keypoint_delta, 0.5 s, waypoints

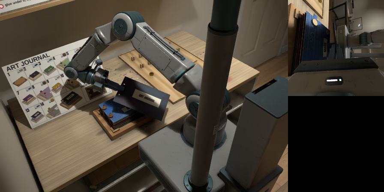R -138 711 860, 91 33 -25, 27 -93 -26, 3. Base. Camera 863, -4 66 75, 100 5 0

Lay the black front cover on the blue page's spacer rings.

R455543398513453622507460631 B500500500
